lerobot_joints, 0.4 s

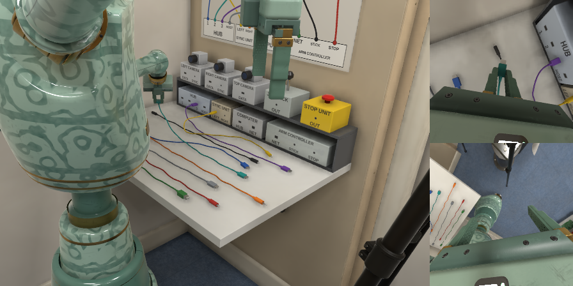R joints 141 64 -118 122 153 -115 92, 349 -298 451, 0 0 -100, 0 -100 0, 110. L joints -23 17 47 108 37 -99 86, 151 640 92, -1 50 -87, 100 3 0, 16. Torso joints 439. Base. Camera 205 -860 611, 11 90 -43, 99 -10 4
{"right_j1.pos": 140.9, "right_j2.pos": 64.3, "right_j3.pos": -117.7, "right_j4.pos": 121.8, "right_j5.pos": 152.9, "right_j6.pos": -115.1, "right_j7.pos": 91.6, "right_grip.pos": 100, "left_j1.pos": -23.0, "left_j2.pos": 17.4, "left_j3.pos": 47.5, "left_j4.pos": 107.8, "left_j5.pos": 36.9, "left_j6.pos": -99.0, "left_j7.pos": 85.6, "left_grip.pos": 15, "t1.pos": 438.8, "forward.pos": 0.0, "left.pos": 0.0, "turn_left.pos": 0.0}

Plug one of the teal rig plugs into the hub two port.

{"right_j1.pos": 140.8, "right_j2.pos": 64.2, "right_j3.pos": -117.7, "right_j4.pos": 121.8, "right_j5.pos": 152.8, "right_j6.pos": -115.0, "right_j7.pos": 91.6, "right_grip.pos": 100, "left_j1.pos": -28.1, "left_j2.pos": 27.1, "left_j3.pos": 47.4, "left_j4.pos": 99.9, "left_j5.pos": 45.6, "left_j6.pos": -84.2, "left_j7.pos": 66.5, "left_grip.pos": 0, "t1.pos": 439.3, "forward.pos": 0.1, "left.pos": 0.1, "turn_left.pos": 0.0}
